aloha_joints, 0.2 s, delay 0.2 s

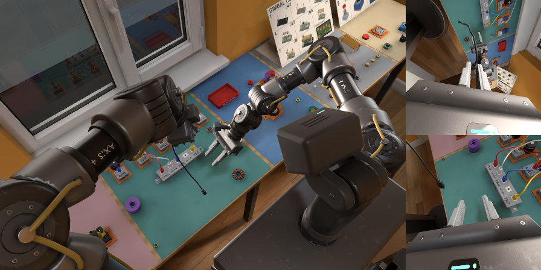R joints 85 42 -120 112 -17 -2 -110, 479 -109 136, 13 70 -71, 98 -18 0, 40. L joints 152 18 -115 118 -33 36 87, 400 16 523, 12 -37 -92, 83 -47 30, 13. Torso joints 762. Base. Camera 32 243 1130, 46 -33 -83, -64 -77 -5
[2.657, 0.312, -2.005, 2.056, -0.570, 0.620, 1.517, 0.12, 1.487, 0.735, -2.090, 1.956, -0.288, -0.033, -1.912, 0.36, 0.762, 0.000, 0.000, 0.000]

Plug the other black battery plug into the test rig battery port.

[2.625, 0.262, -2.053, 1.944, -0.559, 0.646, 1.451, 0.00, 1.475, 0.571, -2.093, 1.888, -0.287, 0.003, -1.930, 0.36, 0.762, 0.000, 0.000, 0.000]
